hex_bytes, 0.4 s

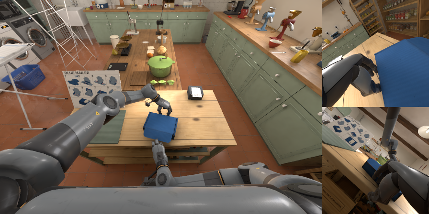R -31 690 217, -9 86 51, -17 -52 84, 38, tips 17 19 123, 26 75 125, 6 72 124, -13 40 67. L 25 659 456, 0 99 -13, -100 1 8, 32, tips 16 -23 123, 26 -71 125, 6 -71 124, -13 -40 66. Head -1 52. Camera 1502, 0 78 62, 100 0 0

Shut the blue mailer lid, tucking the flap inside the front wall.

7C08CA78090980D80A93F80080080080080080080080F804800800800800800800800800800ABC80080080080280F805800800800800800800800800
